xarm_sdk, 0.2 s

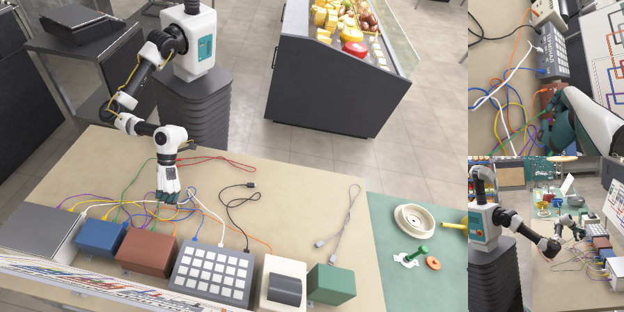R 414 -538 121, -23 -36 -91, 94 -32 -11, 6, tips 17 32 106, 18 63 108, 7 43 74, -10 40 66, -22 39 60. Base. Camera 874 -769 910, -39 53 -75, 75 66 7
arm.set_servo_cartesian([414.2, -537.6, 120.8, -173.4, 24.3, 73.7])
arm.set_gripper_position(55)
arm.move_thumb(17.4, 31.7, 106.3)
arm.move_index(18.1, 62.6, 107.6)
arm.move_middle(6.6, 43.3, 73.7)
arm.move_ring(-9.7, 40.5, 66.0)
arm.move_little(-21.5, 39.2, 59.6)
base.move(0.0, 0.0, 0.0)

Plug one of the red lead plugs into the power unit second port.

arm.set_servo_cartesian([395.8, -506.6, 111.5, -175.2, 23.8, 63.2])
arm.set_gripper_position(59)
arm.move_thumb(17.3, 31.6, 106.5)
arm.move_index(18.1, 62.4, 107.6)
arm.move_middle(6.6, 43.5, 73.4)
arm.move_ring(-9.7, 40.2, 65.9)
arm.move_little(-21.5, 39.3, 59.7)
base.move(-0.1, 0.1, 0.0)
